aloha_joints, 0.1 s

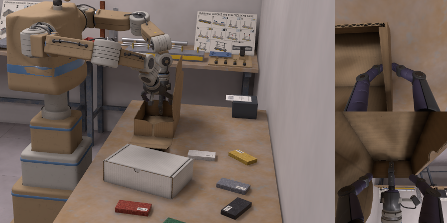R joints 94 21 -110 89 -27 12 -10, 450 11 101, 8 70 -71, -99 12 1, 85, tips 0 -51 146, 0 50 147. L joints 93 -1 -110 61 -72 11 63, 454 94 26, 0 -2 -100, 1 100 -2, 2, tips 0 6 142, 0 -13 144. Torso joints 445. Base. Camera 715 -2002 786, -10 94 -34, 99 12 3
[1.628, -0.021, -1.916, 1.067, -1.255, 0.185, 1.105, 0.02, 0.000, 0.006, 0.142, 0.000, -0.013, 0.144, 1.633, 0.368, -1.912, 1.554, -0.473, 0.210, -0.171, 0.67, 0.000, -0.051, 0.146, 0.000, 0.050, 0.147, 0.445, 0.000, 0.000, 0.000]

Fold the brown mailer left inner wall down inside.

[1.627, -0.020, -1.916, 1.067, -1.254, 0.185, 1.104, 0.00, 0.000, -0.017, 0.128, 0.000, 0.028, 0.115, 1.617, 0.302, -1.901, 1.499, -0.475, 0.200, -0.157, 0.68, 0.000, -0.052, 0.146, 0.000, 0.050, 0.146, 0.445, 0.000, 0.000, 0.000]
